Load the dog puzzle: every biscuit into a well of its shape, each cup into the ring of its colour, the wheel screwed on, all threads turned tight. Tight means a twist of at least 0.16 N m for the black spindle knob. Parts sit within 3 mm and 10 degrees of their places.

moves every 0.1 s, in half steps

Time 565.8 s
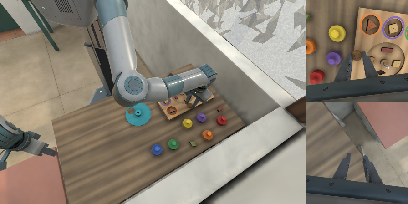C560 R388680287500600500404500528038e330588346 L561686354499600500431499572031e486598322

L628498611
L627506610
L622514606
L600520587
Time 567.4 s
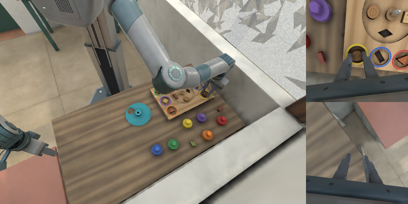C560 R388680287500600500404500528038e330588346 L591694380500600500431500572031e519606340

L498506501
hold
hold
hold
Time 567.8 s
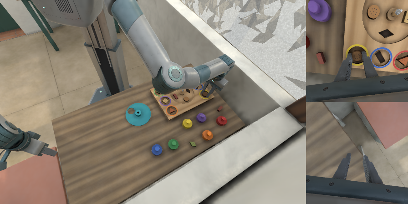C560 R388680287500600500404500528038e330588346 L591695380500600500431500572031e519606341

L499496503499500498508
hold
L499494503
L507482493500498500500
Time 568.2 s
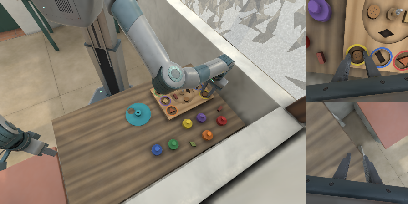C560 R388680287500600500404500528038e330588346 L591695380500600500431500572039e519606341

L520470479
L546464450
L571472423500496500494
L589488404
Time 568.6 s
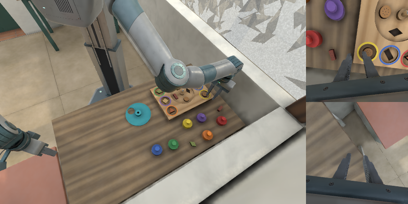C560 R388680287500600500404500528038e330588346 L599690371500600500430500571033e522603341

L594506400500496500500
L578518416
L557522438499498498500
L530516465
